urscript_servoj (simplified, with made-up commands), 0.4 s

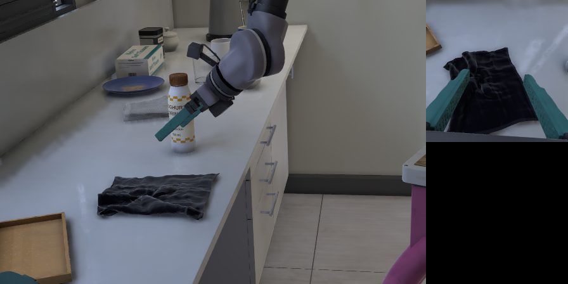R joints 4 48 32 123 45 -52 157, 830 113 966, 75 13 -64, 17 -99 0, 80. Camera -44 1128 1394, 57 -75 -33, -81 -59 -6
servoj([0.0714, 0.8307, 0.5618, 2.1443, 0.7814, -0.9011, 2.7484])
rq_move(0)

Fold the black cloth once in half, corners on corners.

servoj([0.0683, 0.9010, 0.5714, 2.0853, 0.6700, -0.8573, 2.6960])
rq_move(73)
